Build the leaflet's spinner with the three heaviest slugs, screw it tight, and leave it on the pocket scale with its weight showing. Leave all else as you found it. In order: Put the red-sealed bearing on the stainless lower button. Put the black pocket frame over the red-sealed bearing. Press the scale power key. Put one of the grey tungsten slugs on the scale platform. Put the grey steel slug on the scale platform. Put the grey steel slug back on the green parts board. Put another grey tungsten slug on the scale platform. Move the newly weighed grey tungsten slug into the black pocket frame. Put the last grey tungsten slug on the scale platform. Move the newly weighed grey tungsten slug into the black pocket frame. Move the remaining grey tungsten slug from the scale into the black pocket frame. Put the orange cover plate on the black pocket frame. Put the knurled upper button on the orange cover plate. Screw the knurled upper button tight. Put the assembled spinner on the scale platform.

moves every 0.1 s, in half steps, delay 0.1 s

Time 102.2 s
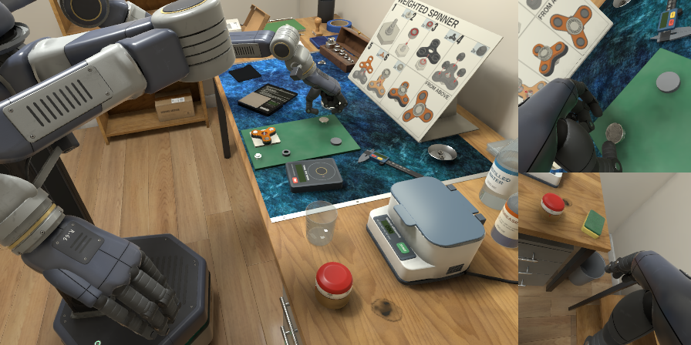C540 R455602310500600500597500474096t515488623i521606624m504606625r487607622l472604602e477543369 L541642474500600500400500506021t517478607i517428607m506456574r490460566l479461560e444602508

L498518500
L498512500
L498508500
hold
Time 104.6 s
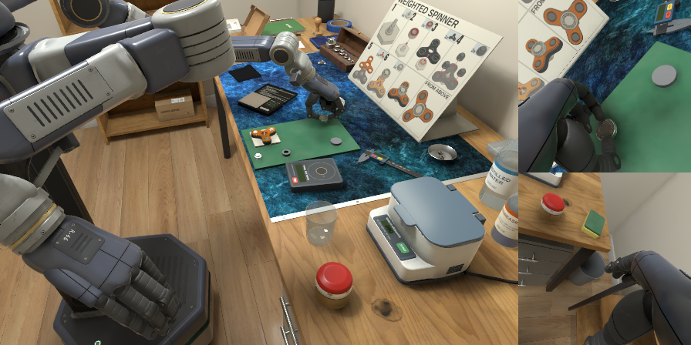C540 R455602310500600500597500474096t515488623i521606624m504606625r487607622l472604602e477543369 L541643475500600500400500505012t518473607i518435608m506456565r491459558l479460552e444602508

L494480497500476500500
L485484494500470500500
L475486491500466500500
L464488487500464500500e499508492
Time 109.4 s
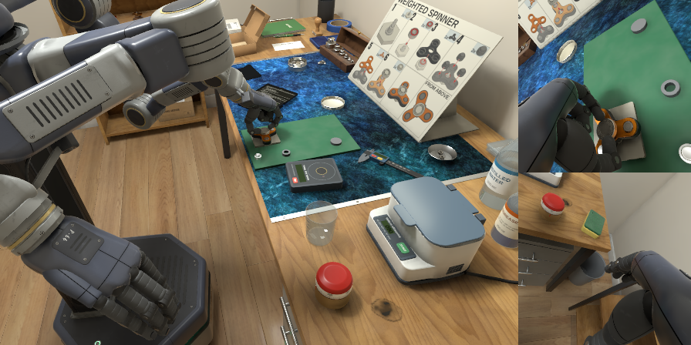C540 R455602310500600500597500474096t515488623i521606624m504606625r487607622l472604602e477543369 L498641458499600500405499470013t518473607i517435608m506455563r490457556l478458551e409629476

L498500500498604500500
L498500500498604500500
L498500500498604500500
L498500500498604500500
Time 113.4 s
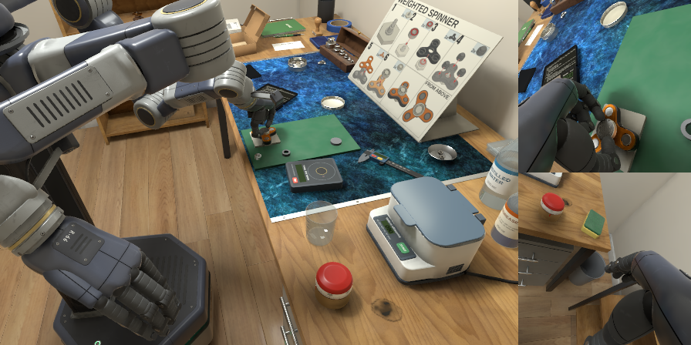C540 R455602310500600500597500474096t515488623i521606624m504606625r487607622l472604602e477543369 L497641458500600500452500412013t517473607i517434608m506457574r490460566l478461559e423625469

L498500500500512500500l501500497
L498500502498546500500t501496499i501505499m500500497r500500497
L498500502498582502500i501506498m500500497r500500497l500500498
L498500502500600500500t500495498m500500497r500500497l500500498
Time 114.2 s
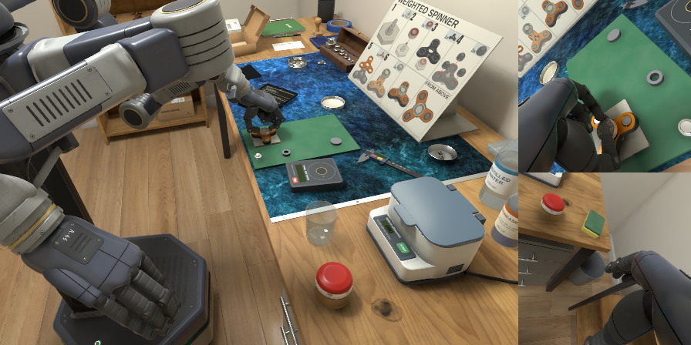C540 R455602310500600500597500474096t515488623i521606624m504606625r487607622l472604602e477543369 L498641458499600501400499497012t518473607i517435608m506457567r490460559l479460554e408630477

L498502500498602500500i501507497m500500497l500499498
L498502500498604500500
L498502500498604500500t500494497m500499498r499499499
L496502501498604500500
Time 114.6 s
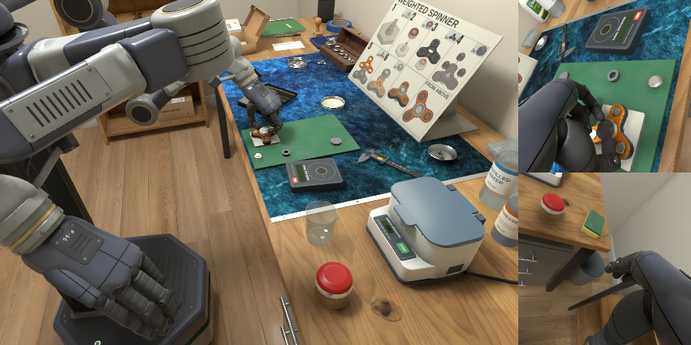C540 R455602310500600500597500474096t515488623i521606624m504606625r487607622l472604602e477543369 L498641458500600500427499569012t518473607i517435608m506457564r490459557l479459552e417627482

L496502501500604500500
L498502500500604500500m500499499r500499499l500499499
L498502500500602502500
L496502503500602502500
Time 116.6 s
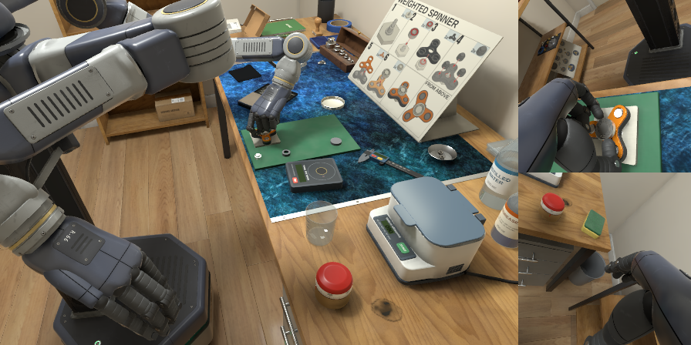C540 R455602310500600500597501474096t515488623i521606624m504606625r487607622l472604602e477543369 L498642458500600500559500580018t517476607i517431608m506455562r490458556l478458551e445605501

L498498502500404500500m500501508r500501507l501502505
L498498502500404498500m500500506l500500503
L498498500500406498500m500500505l500500503
L498498500500406500500r500500502l500500502
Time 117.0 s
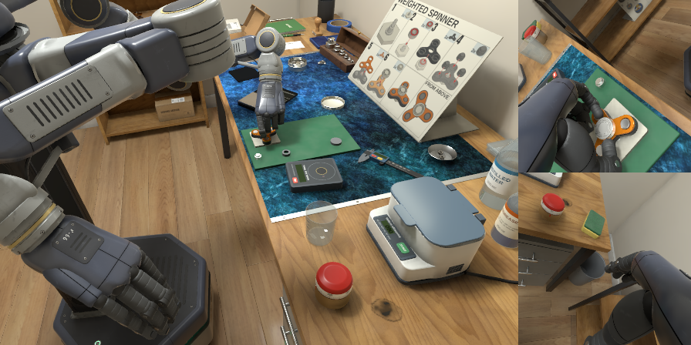C540 R455602310500600500597500474096t515488623i521606624m504606625r487607622l472604602e477543369 L498642458500600501491499600017t517476606i517431608m506456571r490459563l478460556e428618501

L498498500500406500500r500500502
L498500500500406500500
L496500501500406500500l500500501
L496498501500406498500r500500501
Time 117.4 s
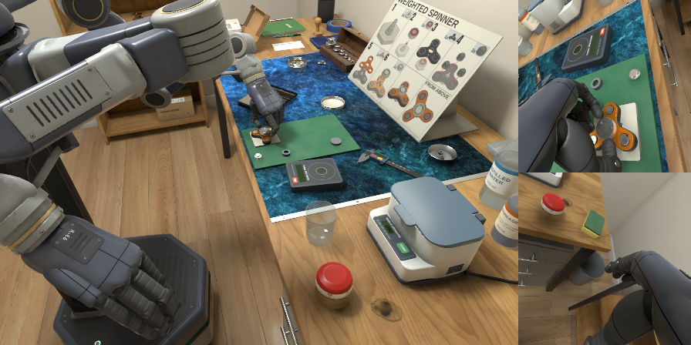C540 R455602310500600500597500474096t515488623i521606624m504606625r487607622l472604602e477543369 L498642458499600500427499568017t517476606i517431608m506457574r490459565l478460558e413627492

L498498498502404498500
L498500498502406500500l501501501
L498502498500406500500
L498500498500406500500t500499500i500501500
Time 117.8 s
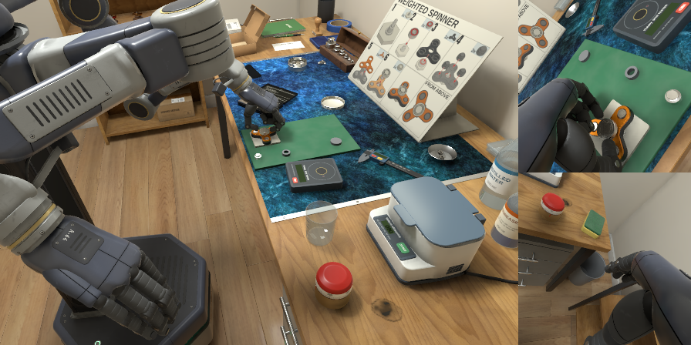C540 R455602310500600500597500474096t515488623i521606624m504606625r487607622l472604602e477543369 L498642458500600500400500502017t517476606i517431608m506457574r490459566l478461559e409629486

L498500498502432500500t500495500i500505500
L498500500502472500500
L498500500i501505500
L498500500500504502500t500502499i500501499
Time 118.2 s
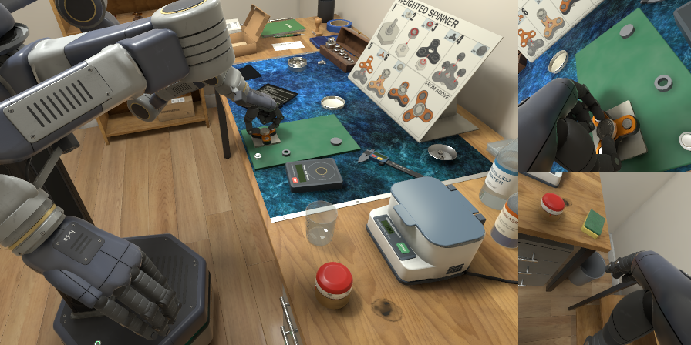C540 R455602310500600500597500474096t515488623i521606624m504606625r487607622l472604602e477543369 L498642458501600500407500463012t517473607i517434608m506457574r490459566l479461559e413628484

Lt500499498i501503498r500500499l500500499
L498500500500504500500t500498498i501504498m500500497r500500497l500500498
L498500500500532500500l500500497
L498500500500574502500t500496499i500505498m500500497r500500497
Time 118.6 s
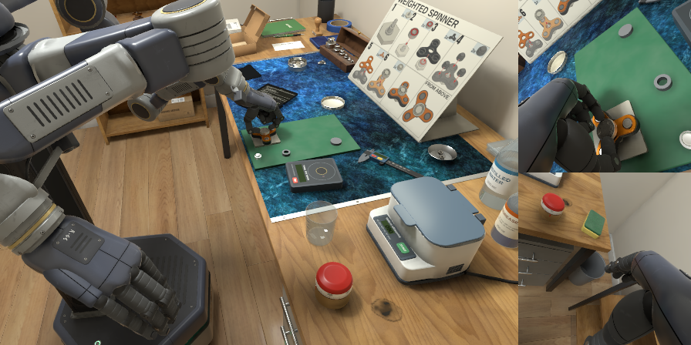C540 R455602310500600500597500474096t515488623i521606624m504606625r487607622l472604602e477543369 L498642458500600500405500468012t517473606i518434608m506457572r490459564l479461558e412628485

L498500500500598500500i501506498m500500497r500500497l501499498
L498502500500606500500t500496498i501507497m500500497r500500497l501499498
L498502500500606500500t500495498i501508497m500500497r500500497l501499498
L498502500498606500500e543478549
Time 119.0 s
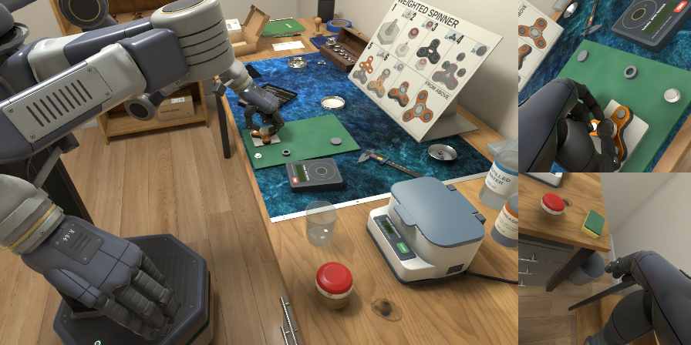C540 R455602310500600500597500474096t515488623i521606624m504606625r487607622l472604602e477543369 L498642458499600501408499540012t517472606i517434608m506457568r490460561l479460555e412628489

L498502500498606500500m500500497r500499497l500500498
L498502500498606500500
L498502500500608502500m500500497l500500498
L498502500500608502500m500499498r499499498l500499498
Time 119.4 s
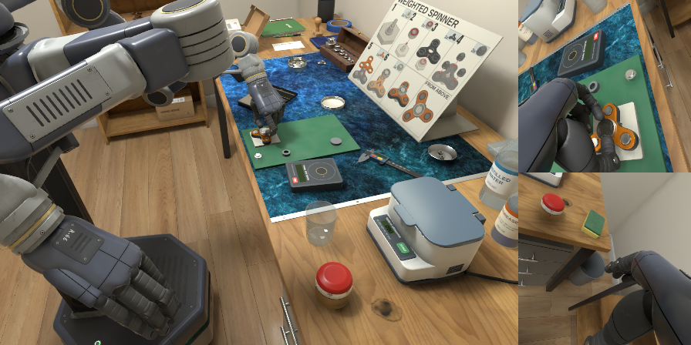C540 R455602310500600500597500474096t515488623i521606624m504606625r487607622l472604602e477543369 L498642458500600500466500594012t517472606i517434608m507456565r490459558l479460553e427619500

L496502501500606502500
L496502501500606500500
L496502501500606502500
L496502501500606502500e582424479
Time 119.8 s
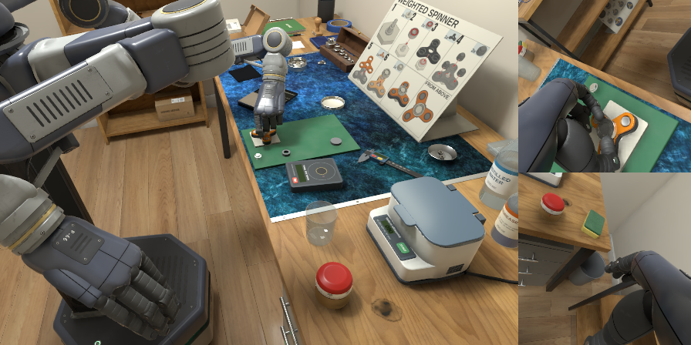C540 R455602310500600500597500474096t515488623i521606624m504606625r487607622l472604602e477543369 L498642458501600500545500589012t517472606i517434608m506456563r490458556l478459551e445605500

L496502503500578502500e559438486
L496500503500534500500
hold
hold
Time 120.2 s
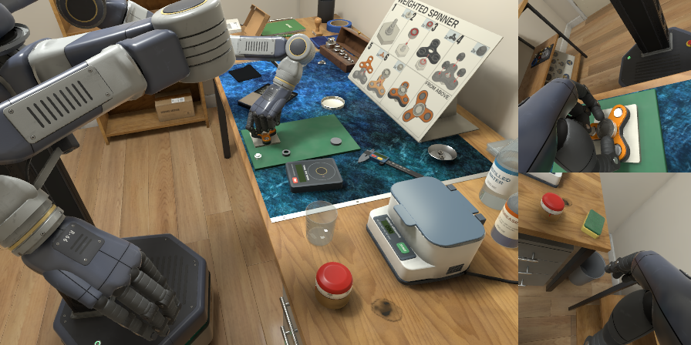C540 R455602310500600500597500474096t515488623i521606624m504606625r487607622l472604602e477543369 L498641457500600499580500560013t517472606i517434608m506456563r490458556l478459551e452597499

L498502502502502502500t501497498i501505498r500499500
Lt500499500i500502500e508488501
L498502502502504500500t500501500i500499500r500501500
L499502504500496500500t500503500i500498500r500501500e501492510
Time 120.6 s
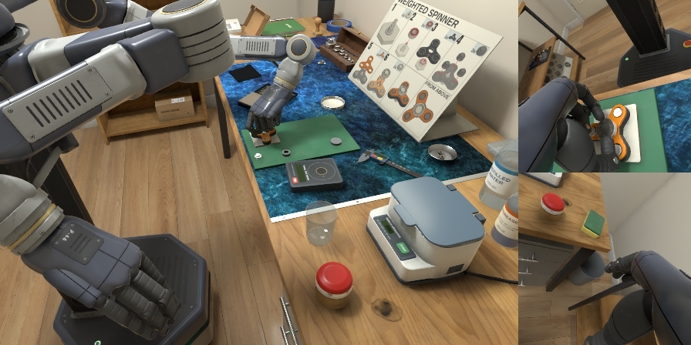C540 R455602310500600500597500474096t515488623i521606624m504606625r487607622l472604602e477543369 L498641457500600500581500559013t517472606i517434608m506456563r490457556l478459551e453596499

L498502502500462500500t500503501i500497500
L498500502500424498500t500502500
L496498503500408498500
L496498503500406500500m500501504r500500503l500500502
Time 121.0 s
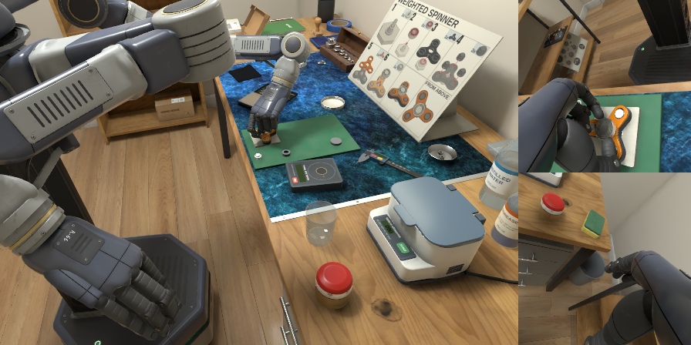C540 R455602310500600500597500474096t515488623i521606624m504606625r487607622l472604602e477543369 L498642458500600500553500585017t517475607i517431608m506456563r490459556l478459551e444604506

L498498502500406500500m500501506r500501504l500501503e426554516
L500498500500404500500m500500506
L498500500500404500500m500500505r500502503l501502503e423560480
L496500501500406500500m500500504r500501503l501502503
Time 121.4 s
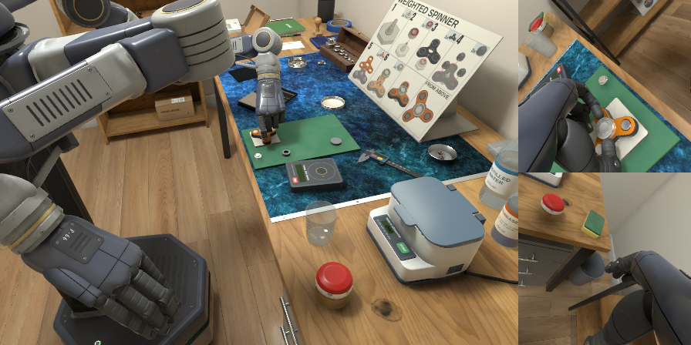C540 R455602310500600500597500474096t515488623i521606624m504606625r487607622l472604602e477543369 L498642458500600500483499598017t517475606i517431608m506456570r490460560l478460554e426617506

L498498500500406498500m500500503l501502503
L498498500500406498500m500500502r500500502l500500502
L496500501500406500500r500500502l500500502
L496500501500406500500r500500502
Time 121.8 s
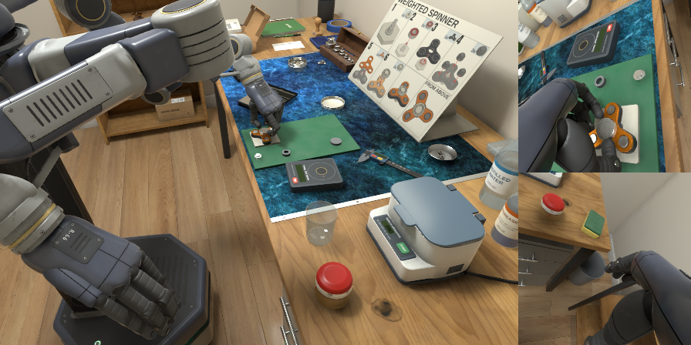C540 R455602310500600500597500474096t515488623i521606624m504606625r487607622l472604602e477543369 L498642458500600500422500562017t517475606i517431608m506457573r490461563l479462557e412626496

L498500498502406500500m500500501
L498500498502406502500r500499501l500499501
L498500498502406502500r500499501
L498500498502412500500t500496500i500505500
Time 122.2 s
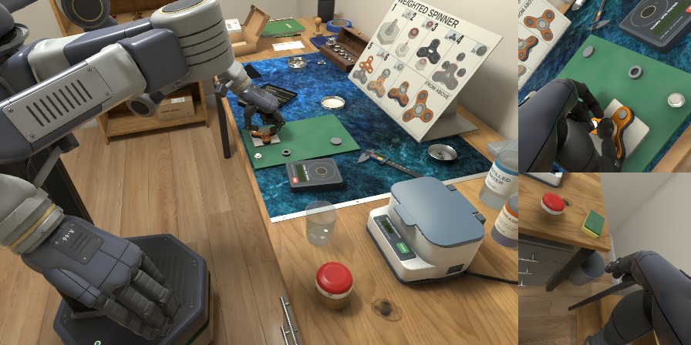C540 R455602310500600500597500474096t515488623i521606624m504606625r487607622l472604602e477543369 L498642458499600499400499494017t517475606i517431608m506457574r490460565l478461559e412628489

L498500498502448500500t500495500
Lt501496500i501505500
Lt500499500i500500499
L498502502500504500500t500500499i500503498m500500499
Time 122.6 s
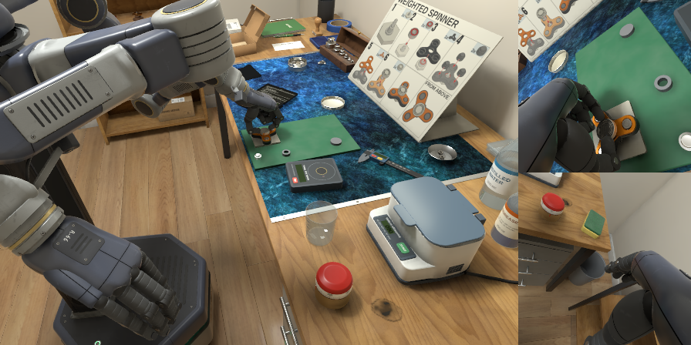C540 R455602310500600500597500474096t515488623i521606624m504606625r487607622l472604602e477543369 L498642458500600500407500463012t517473607i518434609m506457574r490460566l478461559e415627488

L498502500500506500500t500497498i500505497m500500497r500500498l501500498
L498500500500512500500t500495498i501507498r500500497
L498500500500548500500m500500497r500500497l501499497e478502513
L498500500500586502500m500500497r500500497
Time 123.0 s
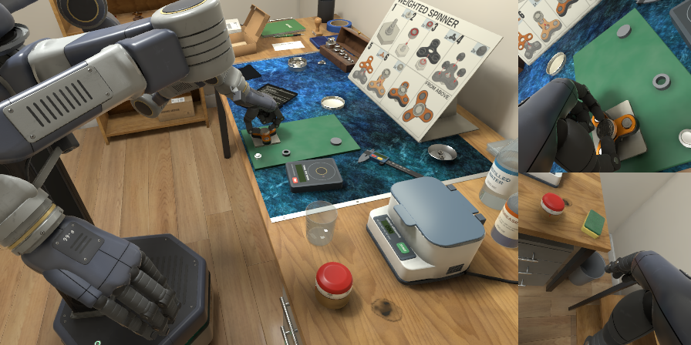C540 R455602310500600500597500474096t515488623i521606624m504606625r487607622l472604602e477543369 L498642458500600500404500473012t517472606i517434608m507457572r490460564l479461557e413628489

L498502500500602500500i501507497m500500497r500500497l500500498
L498502500498606500500m500500497r500500497l500500498
L498502500498606500500
L498502500500608500500m500500497r500499497l500499498
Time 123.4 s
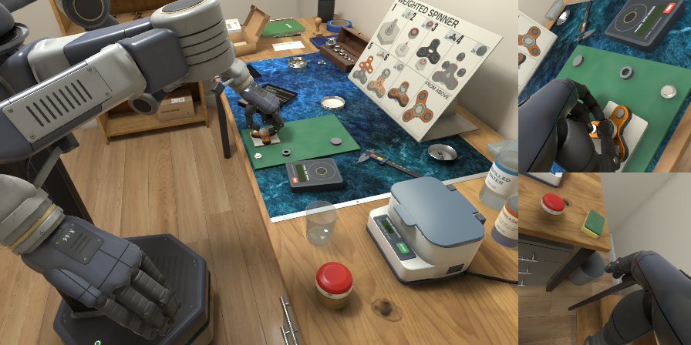C540 R455602310500600500597500474096t515488623i521606624m504606625r487607622l472604602e477543369 L498642458499600500412499547012t517472607i517435608m507456568r490460560l479460555e413626496

L498502500500608500500
L498502500498606500500m500500497r500499498l500499498
L496502501498606502500e582440539
L496502503500608502500m500499498r500499498l500499498
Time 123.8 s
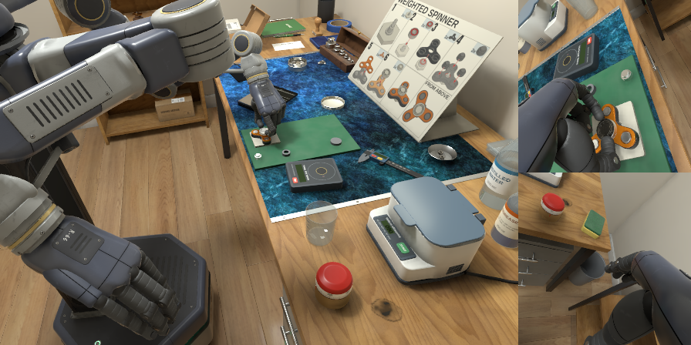C540 R455602310500600500597500474096t515488623i521606624m504606625r487607622l472604602e477543369 L498642458500600500473500596012t517472606i517434608m507456565r490459558l478459552e429615506

L498502502500608500500
L498502502500606500500
L496502503500606502500
L496502503500600502500
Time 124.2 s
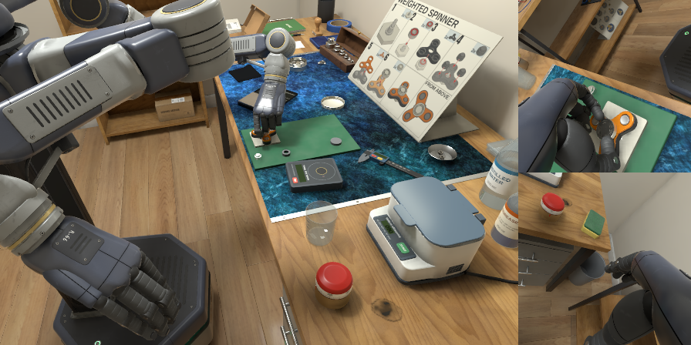C540 R455602310500600500597500474096t515488623i521606624m504606625r487607622l472604602e477543369 L498642458501600500552499585012t517472606i517434608m507455563r490458556l478458551e447601504

L498500502500562502500
hold
hold
hold
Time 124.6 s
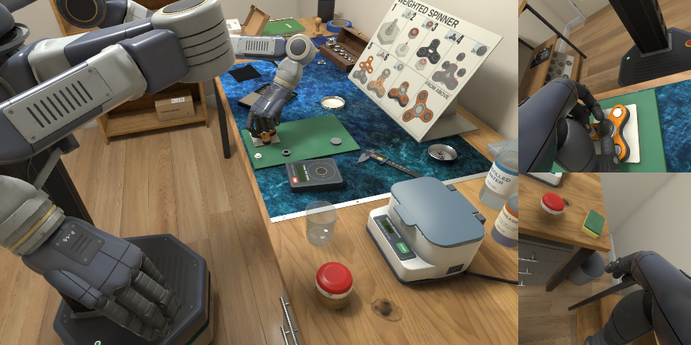C540 R455602310500600500597500474096t515488623i521606624m504606625r487607622l472604602e477543369 L498642457500600500579500561012t517472606i517434608m507455563r490458556l478458551e453596500

L498502502500502500500t501496498i501506498r499499500
L498502502500504500500t500499499i500502499r500499500
L498500502502504500500t500501500i500499500r500501500
L498500502502496500500t500503500i500498500r500501500
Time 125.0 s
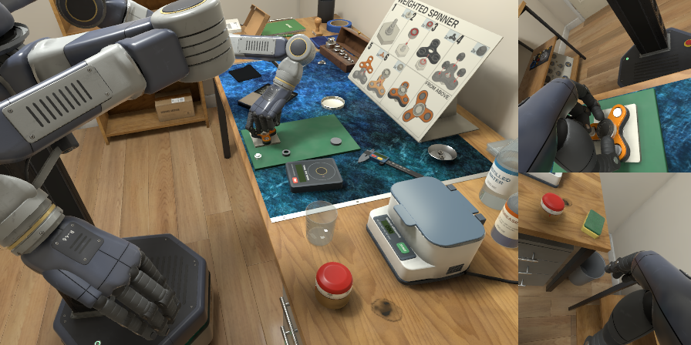C540 R455602310500600500597500474096t515488623i521606624m504606625r487607622l472604602e477543369 L498642457500600500581500559013t517472606i517434608m507455563r490457556l478458551e453596499

L498500502500462500500i500497500
L498500502500424500500e453540537
L496500503500408500500m500500501
L496498503500406498500m500501504r500500503l500501503
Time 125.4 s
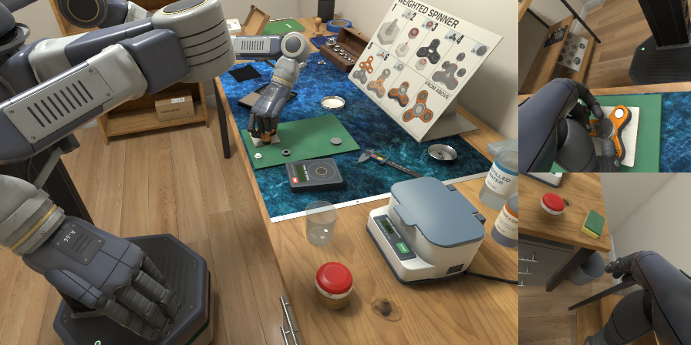C540 R455602310500600500597500474096t515488623i521606624m504606625r487607622l472604602e477543369 L498642458500600501553500585017t517475606i517431608m507455563r490458556l478458551e444604506

L498498502500406498500m500500506r500501503
L498498500500406500500m500500506r500501507l501502506
L498500500500406500500m500500506l500501503
L498500500500406500500m500501505r500500503l500500503e427548480
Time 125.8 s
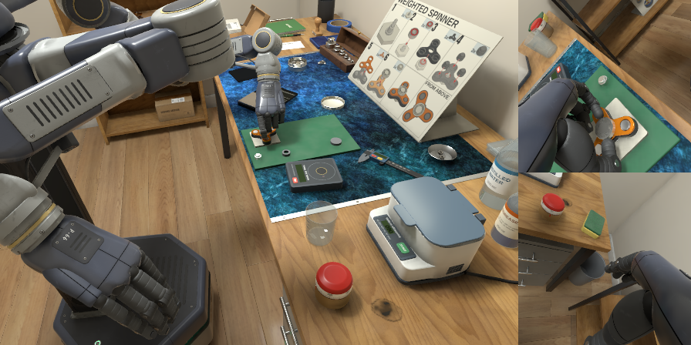C540 R455602310500600500597500474096t515488623i521606624m504606625r487607622l472604602e477543369 L498642458500600501483499599017t517475606i517431608m507456570r490460562l478460556e426617505

L498498500500406500500r500500502l500500502
L498498500500406498500r500500502
L498500500500406498500r500500502
L496500499500406500500r500500502l501500501
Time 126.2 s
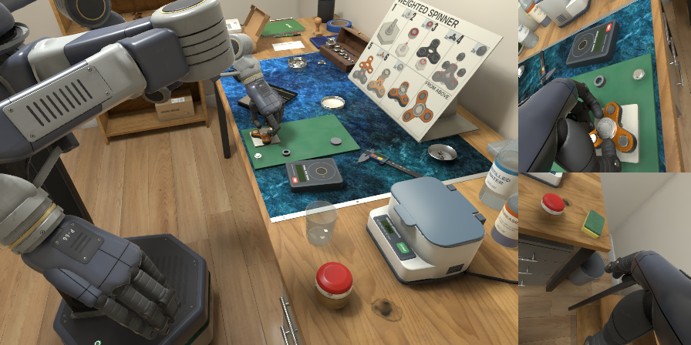C540 R455602310500600500597500474096t515488623i521606624m504606625r487607622l472604602e477543369 L498642458500600500422500562016t517475606i517431608m507457574r490460565l478460558e412626497

L496500499502406500500
L496500499502406502500
L498500498500404502500l500501501
L498500500502412500500t500496500i500504500e543492490
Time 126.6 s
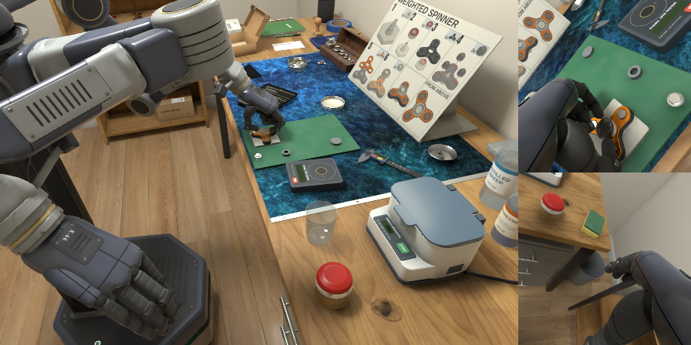C540 R455602310500600500597500474096t515488623i521606624m504606625r487607622l472604602e477543369 L497642458499600499400499495016t517475606i517431608m507457574r490460566l479460559e412628489

L498500500502448500500t500495500i500505500
Li500505500
Lt500501500i500501500
L498502500502504500500t500499499i500502499r500500499l500500499
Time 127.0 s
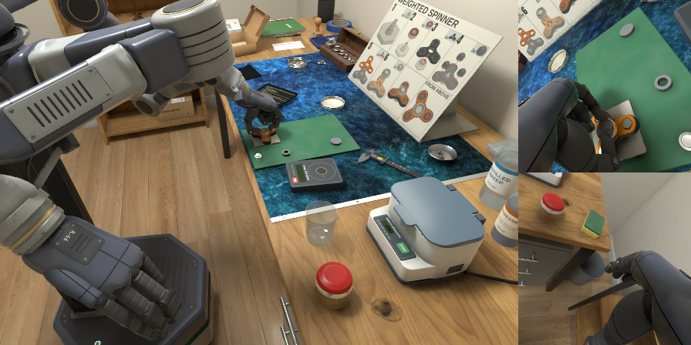C540 R455602310500600500597500474096t515488623i521606624m504606625r487607622l472604602e477543369 L498642458500600500407500463012t517472607i517434608m507457574r490460566l479461560e416627489

L498502500500506500500t501498498i501504498m500500498r500500497l500499498
L498500500500512500500m500500497l501500497
L498500500500548502500t501496499i501505499m500500497r500500497l501500497
L498502500500586502500i501506498m500500497r500500497l501500498
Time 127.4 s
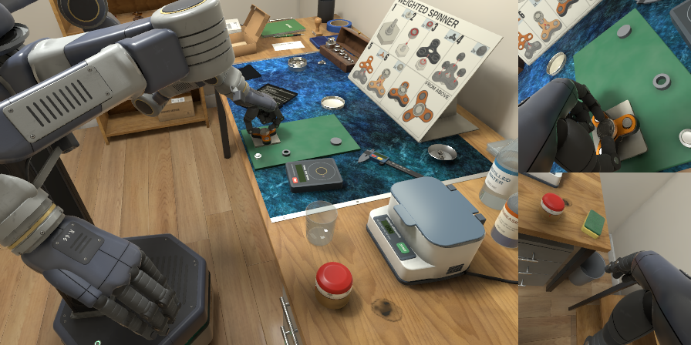C540 R455602310500600500597500474096t515488623i521606624m504606625r487607622l472604602e477543369 L498642458500600500404500473012t518472606i518434607m507457572r490460564l479461557e413627490

L498502500500602500500t500495498m500500497r500500497l500500498
L498502500500606500500t500494498i501507498m500500497r500500497l500500498e503488538
L498502500498606500500
L498502500498606500500m500500497r500499497l501499498
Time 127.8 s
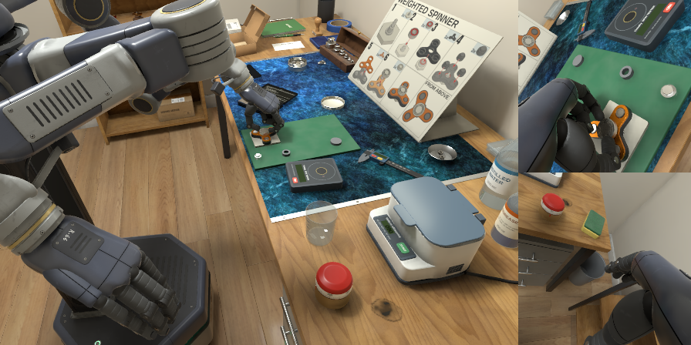C540 R455602310500600500597500474096t515488623i521606624m504606625r487607622l472604602e477543369 L498642458500600501412499547012t518472607i517434608m507457568r490460560l479461554e413625497

L498502500498606500500
L496502501500606502500m500500497l500499498
L496502501500608502500m500499498r499499498
L496504501500608502500
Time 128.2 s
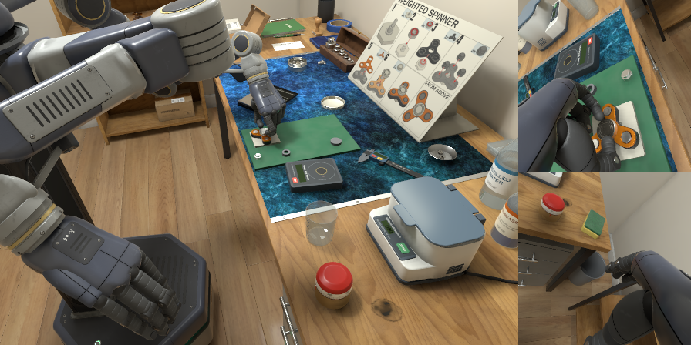C540 R455602310500600500597500474096t515488623i521606624m504606625r487607622l472604602e477543369 L498642458500600501474499596012t517472607i517434608m507457565r491459558l479460552e429615507

L496504501500606502500
L496502503500606502500m500499499r500499499l500499499
L496502503500606502500
L496502503500600502500
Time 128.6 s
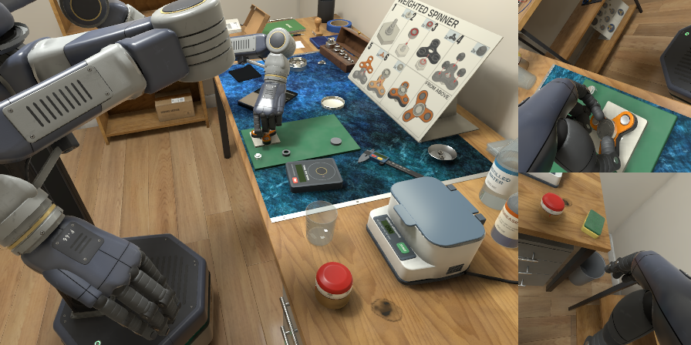C540 R455602310500600500597500474096t515488623i521606624m504606625r487607622l472604602e477543369 L498642457500600500552500586013t517472607i517434608m507455563r490458556l478459551e447601504

L496502503500562500500
L498502502502522500500
Le508490501
hold
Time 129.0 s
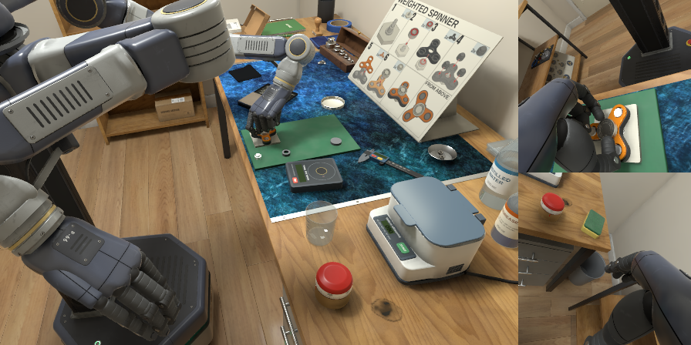C540 R455602310500600500597500474096t515488623i521606624m504606625r487607622l472604602e477543369 L498642457500600499580500560013t518472607i517435608m507455563r490458556l478458551e453595500

L499502504
Lt500495498i501505498
Lt500498499i500502499
L499502504502502500500t500501500i500499500
L499502504502504500500t500503500i500498500
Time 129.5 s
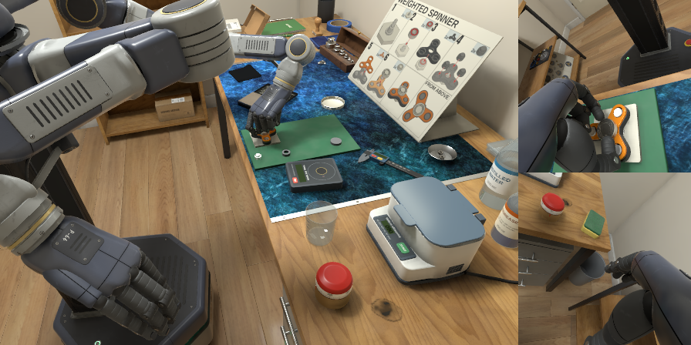C540 R455602310500600500597500474096t515488623i521606624m504606625r487607622l472604602e477543369 L498642457500600499580500560013t517472606i517434608m507455563r490458556l478458551e453595501

L497502505502496502500t500504501i500497500
L496500503500460502500t500502500
L498500500500422500500
L498498502500406498500m500501505r500500503l500500503
